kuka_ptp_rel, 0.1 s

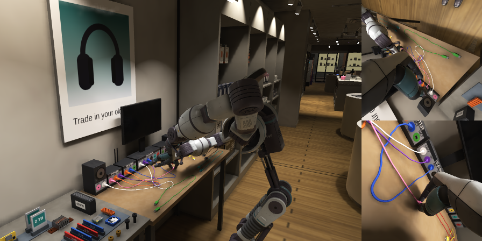R joints 75 23 -80 114 6 -108 58, 635 2 21, 16 -45 -88, 99 13 11, 0, tips 19 45 153, 25 72 154, 9 56 79. L joints 51 129 -48 141 99 -18 -92, 457 484 265, 75 37 -56, -1 84 54, 17, tips 21 -32 153, 23 -84 155, 9 -55 93. Torso joints 486. Base. Camera -321 1540 835, 49 -84 -24, -86 -50 1

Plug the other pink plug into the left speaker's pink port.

R: GRIP(0.5)
L: PTP_REL {A1 0.06, A2 0.01, A3 -0.05, A4 0.00, A5 0.07, A6 -0.01, A7 -0.09}
L: GRIP(16.7)
